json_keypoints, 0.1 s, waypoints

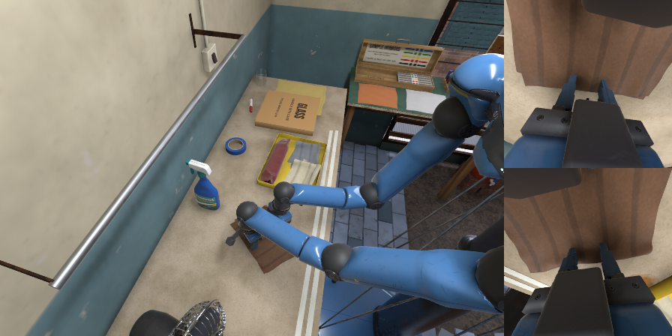R 506 -92 860, 5 5 -100, 72 -69 0, 44. L 592 1 859, -3 -3 -100, -72 69 0, 43. Base. Camera 453 464 1845, 18 -64 -75, -97 -26 -1
{"right": {"points": [500.1, -98.2, 979.7, 482.5, -70.0, 860.0, 528.9, -114.1, 859.9]}, "left": {"points": [594.9, 5.0, 978.9, 568.6, 23.0, 859.0, 614.4, -20.5, 859.0]}, "base": [0.0, 0.0, 0.000]}

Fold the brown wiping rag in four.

{"right": {"points": [500.0, -97.7, 974.2, 483.1, -69.8, 854.5, 528.7, -113.3, 854.5]}, "left": {"points": [594.7, 6.5, 975.5, 567.8, 22.9, 855.5, 613.9, -20.3, 855.9]}, "base": [0.2, 0.0, 0.000]}
